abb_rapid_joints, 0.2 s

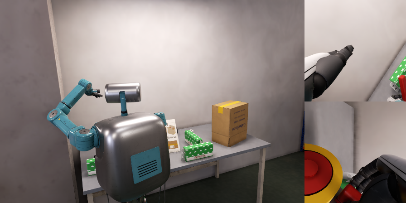R joints 78 -1 -79 54 18 -92 34, 637 -114 928, -2 -67 -74, 99 6 -8, 17, tips 15 29 125, 23 62 126, 6 60 125. L joints 108 18 -55 89 71 -89 34, 527 7 1282, 17 -12 -98, -80 56 -21, 30, tips 56 -104 74, 27 -144 96, 4 -153 102. Torso joints 306. Base. Camera -973 520 1607, 80 -56 -21, -58 -82 -5
T_ROB_R: MoveAbsJ [78.1,-0.9,-78.6,54.1,17.7,-91.9,33.7], vmax, fine, tool0;
T_ROB_R: g_MoveTo 16.8;
T_ROB_R: Set_thumb [15.3,29.3,124.9];
T_ROB_R: Set_index [23.1,61.7,125.7];
T_ROB_R: Set_middle [6.2,60.4,125.2];
T_ROB_L: MoveAbsJ [108.0,17.5,-55.0,89.3,70.6,-88.6,33.8], vmax, fine, tool0;
T_ROB_L: g_MoveTo 29.9;
T_ROB_L: Set_thumb [55.6,-103.8,74.1];
T_ROB_L: Set_index [26.8,-143.9,96.3];
T_ROB_L: Set_middle [4.2,-153.4,102.2];
Set_torso [306.4];
Set_base [0.0,0.0,0.0];

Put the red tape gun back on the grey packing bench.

T_ROB_R: MoveAbsJ [75.6,3.7,-74.3,58.7,19.5,-89.4,37.6], vmax, fine, tool0;
T_ROB_R: g_MoveTo 1.5;
T_ROB_R: Set_thumb [16.6,53.9,116.5];
T_ROB_R: Set_index [21.0,44.8,119.5];
T_ROB_R: Set_middle [6.0,55.7,123.6];
T_ROB_L: g_MoveTo 29.7;
T_ROB_L: Set_thumb [55.7,-103.7,74.1];
T_ROB_L: Set_index [26.8,-143.3,97.0];
T_ROB_L: Set_middle [4.5,-153.5,102.4];
Set_base [-0.1,-0.2,0.0];
